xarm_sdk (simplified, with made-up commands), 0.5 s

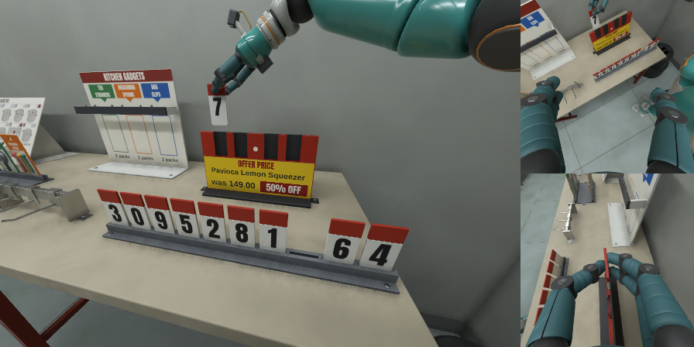R 668 56 1081, 27 74 -62, 94 -33 3, 0, tips 0 -9 144, 12 6 146, -12 7 146. L 293 319 1282, 50 -41 -76, -74 -66 -13, 126, tips 0 75 145, 12 -74 147, -12 -74 147. Base. Head -5 23. Camera 200 -8 1055, 92 -7 -39, -8 -100 0
right.set_servo_cartesian([667.6, 55.7, 1080.9, 177.5, -51.7, 72.8])
right.set_gripper_position(0)
right.move_thumb(0.0, -8.6, 144.4)
right.move_index(11.5, 5.8, 146.1)
right.move_middle(-11.5, 6.6, 146.1)
left.set_servo_cartesian([292.9, 318.5, 1281.9, -170.5, -39.5, -54.4])
left.set_gripper_position(850)
left.move_thumb(0.0, 75.1, 145.5)
left.move_index(11.5, -74.1, 146.5)
left.move_middle(-11.5, -74.1, 146.5)
base.move(0.0, 0.0, 0.0)
head.move(-4.6, 22.9)

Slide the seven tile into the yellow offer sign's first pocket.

right.set_servo_cartesian([668.1, 55.2, 1074.1, 177.3, -51.7, 72.8])
right.move_thumb(0.0, 14.9, 130.7)
right.move_index(11.5, -13.4, 136.2)
right.move_middle(-11.5, -13.2, 136.2)
left.set_servo_cartesian([292.7, 318.7, 1282.1, -170.5, -39.6, -54.4])
